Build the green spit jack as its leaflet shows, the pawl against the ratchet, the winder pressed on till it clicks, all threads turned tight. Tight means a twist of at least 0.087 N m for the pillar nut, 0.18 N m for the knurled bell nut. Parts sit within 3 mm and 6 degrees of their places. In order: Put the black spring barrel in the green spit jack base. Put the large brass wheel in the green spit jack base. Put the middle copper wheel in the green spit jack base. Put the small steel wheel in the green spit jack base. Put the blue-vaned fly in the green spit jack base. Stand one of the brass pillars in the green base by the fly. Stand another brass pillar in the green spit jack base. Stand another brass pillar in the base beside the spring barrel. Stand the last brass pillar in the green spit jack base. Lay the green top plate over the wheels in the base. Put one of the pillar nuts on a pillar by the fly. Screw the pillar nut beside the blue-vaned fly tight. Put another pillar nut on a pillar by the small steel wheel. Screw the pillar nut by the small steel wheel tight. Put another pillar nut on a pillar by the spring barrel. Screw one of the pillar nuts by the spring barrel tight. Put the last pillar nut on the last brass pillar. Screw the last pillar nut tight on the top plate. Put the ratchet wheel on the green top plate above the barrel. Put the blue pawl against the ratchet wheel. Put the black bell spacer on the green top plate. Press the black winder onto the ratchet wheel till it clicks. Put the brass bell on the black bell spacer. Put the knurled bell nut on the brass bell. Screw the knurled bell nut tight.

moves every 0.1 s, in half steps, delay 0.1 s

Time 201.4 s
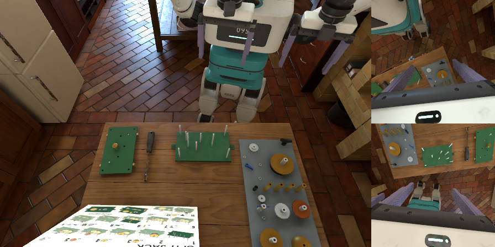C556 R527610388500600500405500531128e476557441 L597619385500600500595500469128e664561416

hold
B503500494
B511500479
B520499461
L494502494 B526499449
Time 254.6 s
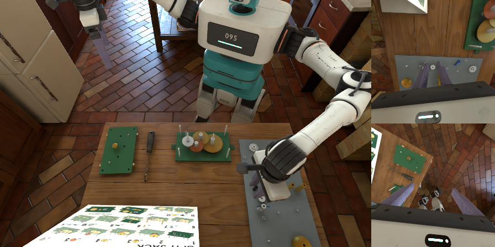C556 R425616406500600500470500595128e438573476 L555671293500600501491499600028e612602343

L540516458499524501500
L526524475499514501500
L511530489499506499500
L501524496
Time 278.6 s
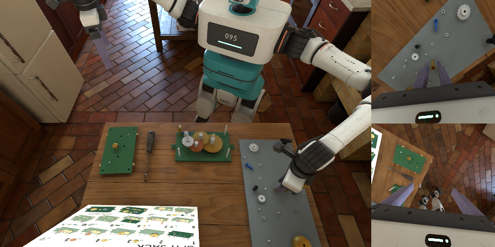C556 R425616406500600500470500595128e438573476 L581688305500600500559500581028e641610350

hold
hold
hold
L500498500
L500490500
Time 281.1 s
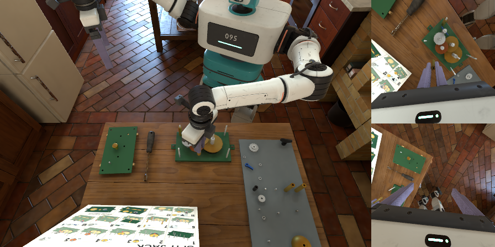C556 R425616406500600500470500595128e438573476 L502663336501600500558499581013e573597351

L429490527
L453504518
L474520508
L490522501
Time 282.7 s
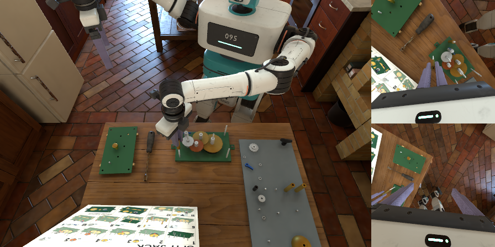C556 R425616406500600500470500595128e438573476 L488666341500600500559500581013e561601357

L500510500
L501508501
L501506501
hold
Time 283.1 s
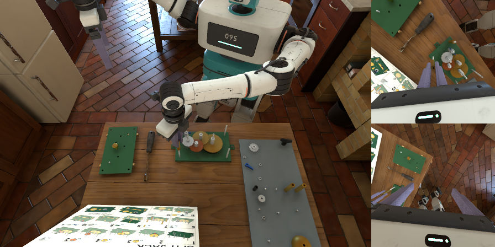C556 R425616406500600500470500595128e438573476 L488668341500600500559500581013e562602356

hold
hold
L500512500
L500528500e499506499
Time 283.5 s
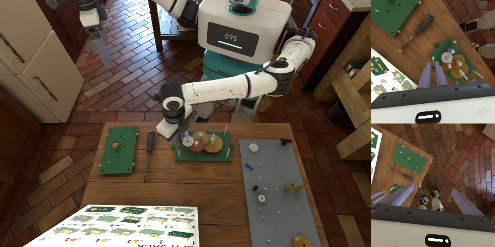C556 R425616406500600500470500595128e438573476 L488669341500600500559500581014e562602356

L500548500
L500576500
L501586499
L503560500
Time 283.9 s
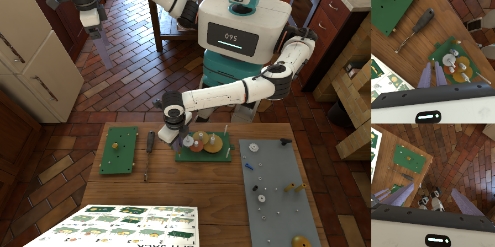C556 R425616406500600500470500595128e438573476 L488682341500600501559499581013e562607355

L501538501
L500522500499500499510
L501512501500500497509
hold
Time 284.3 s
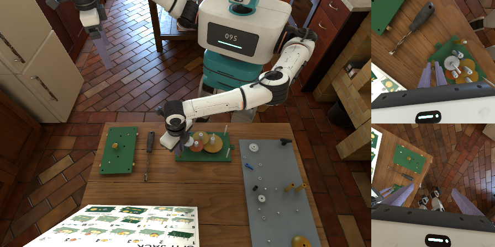C556 R425616406500600500470500595128e438573476 L488687341499600500558500581013e562610355

hold
hold
hold
L499496499
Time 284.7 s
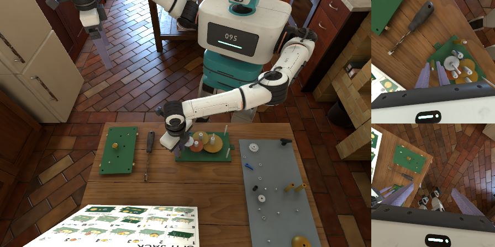C556 R425616406500600500470500595128e438573476 L488688341500600500558500581022e561610355

L499486499
L500474500
L501450499
L506428497
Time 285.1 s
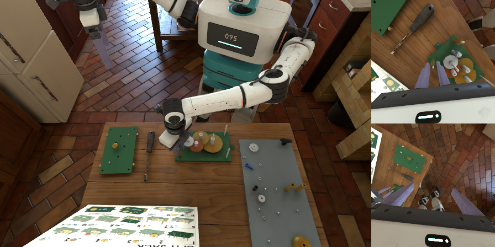C556 R425616406500600500470500595128e438573476 L488681341500600500558500581022e561607355

L521416493
L543420486
L568444473
L588470467500500500506
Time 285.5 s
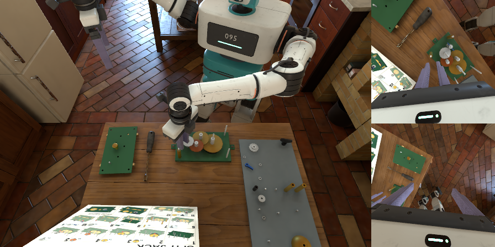C556 R425616406500600500470500595128e438573476 L497665338500600500558500581022e571598352

L598494466
L600506465e597492470
L601512463e594494479
L601512463
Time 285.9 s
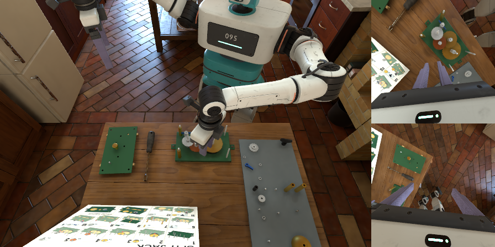C556 R425616406500600500470500595128e438573476 L519665330500600499558501581028e593596345

L601512463
L601510463501500499500
L602512465
L601512463
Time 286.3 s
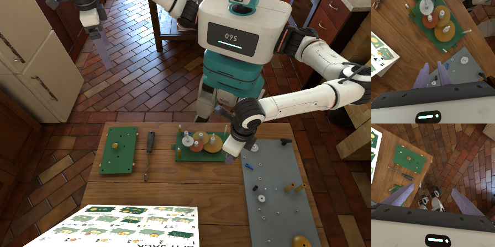C556 R425616406500600500470500595128e438573476 L542668322499600500559501581028e614599344

L600510465
L600510465
L601510463e572510519
L601510463
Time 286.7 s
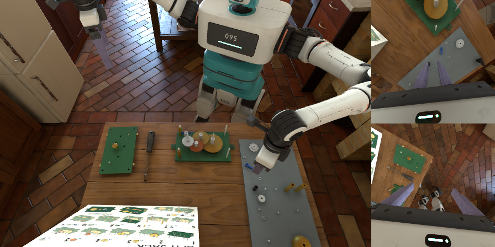C556 R425616406500600500470500595128e438573476 L564670314500600500559500581028e632602347

L600510465
L598512466
L585510470
L567512474
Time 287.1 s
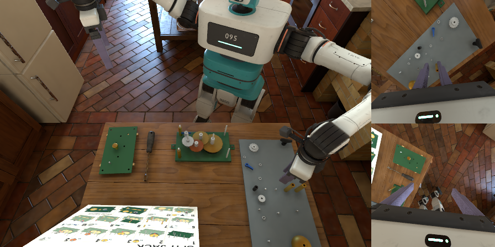C556 R425616406500600500470500595128e438573476 L585672307499600500559500581028e645606353

L541520485
L521528493
L507522496
L501514499
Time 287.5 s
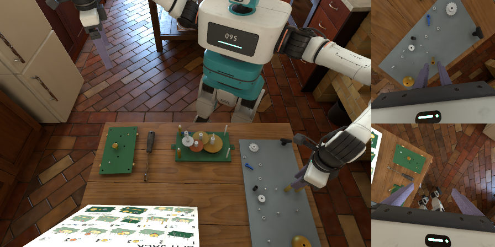C556 R425616406500600500470500595128e438573476 L591677304500600500559500581028e648608354

hold
hold
L500500500
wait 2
L500510500
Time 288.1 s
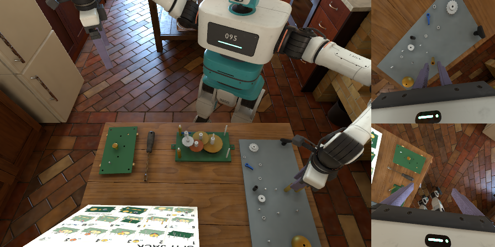C556 R425616406500600500470500595128e438573476 L591678304500600500558500581028e648609354

L500522500
L499534499
L499540499e499506499
L500536500e499504499
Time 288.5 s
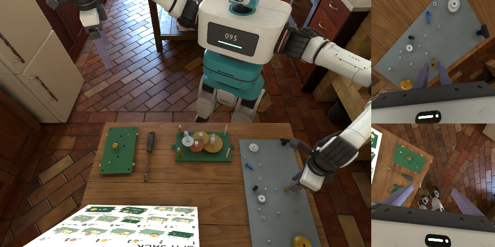C556 R425616406500600500470500595128e438573476 L591685304500600500558500581028e647610353

L500526500e499504499
L500514500
hold
hold
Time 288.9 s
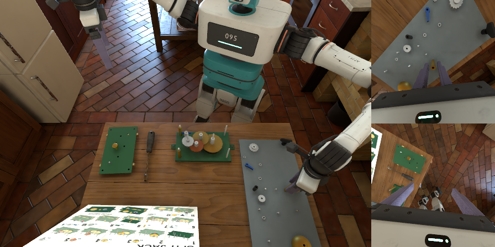C556 R425616406500600500470500595128e438573476 L591688304500600500558500581028e647611353

L500500500500500500472
hold
hold
hold
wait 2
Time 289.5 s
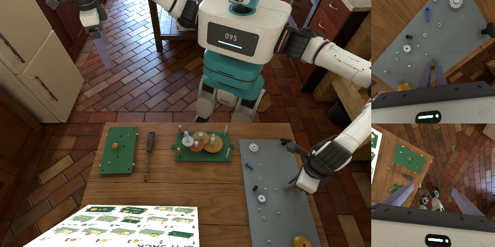C556 R425616406500600500470500595128e438573476 L591688304500600500558500581014e647611353

L500498500
L500490500
L499480501
L497470503
L496462504
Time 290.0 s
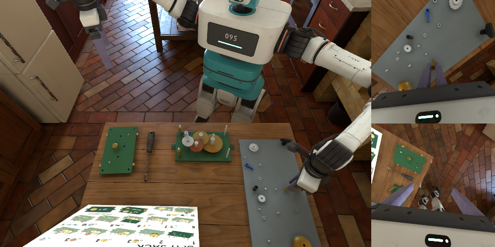C556 R425616406500600500470500595128e438573476 L591685304500600500558500581013e648610354

L486456517
L474458534
L461468549
L450478560
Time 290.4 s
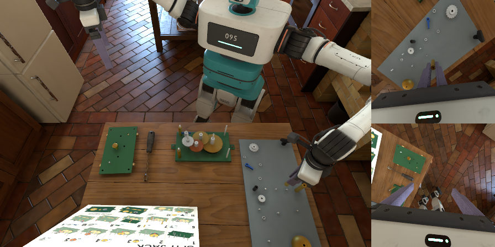C556 R425616406500600500470500595128e438573476 L587677310500600499558500581013e648607354

L440480570e486482494
L435478577e477476491
L435476580
L434478581
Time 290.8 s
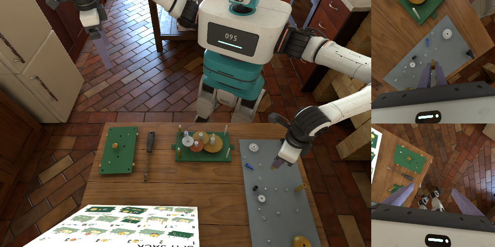C556 R425616406500600500470500595128e438573476 L573672326501600499558500581013e643603352

L432478580
L434478578
L434478581e446472485
L434476581e438466488
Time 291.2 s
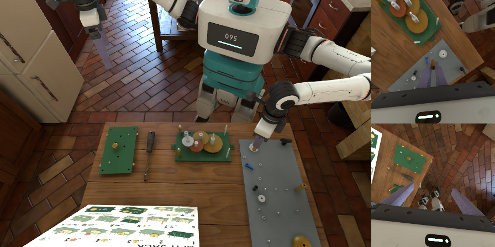C556 R425616406500600500470500595128e438573476 L559667343501600499558500581013e632598348

L435476580e432466491
L435478577e429468493
L442482567e438474496
L455488555e448480501
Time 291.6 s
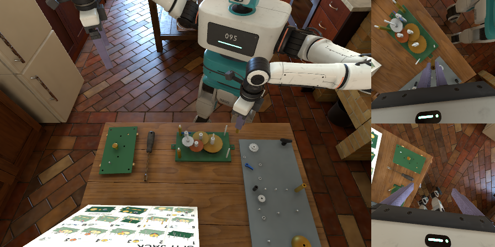C556 R425616406500600500470500595128e438573476 L544662360501600499558500581013e616590347

L473506535
L486522517
L494522506
L500512500
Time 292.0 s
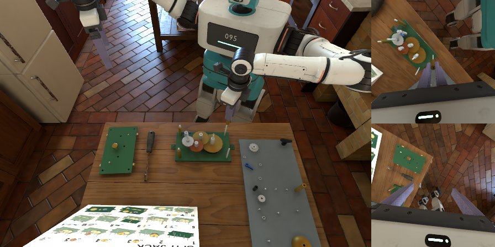C556 R425616406500600500470500595128e438573476 L539664367500600500558500581013e611590346

L500504500
hold
hold
L500500500
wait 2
L500502500
L500506500
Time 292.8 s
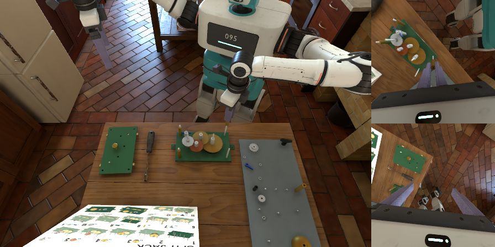C556 R425616406500600500470500595128e438573476 L539665367500600500558500581013e610591346

L501510499
L501510499
L500508500
L500508500
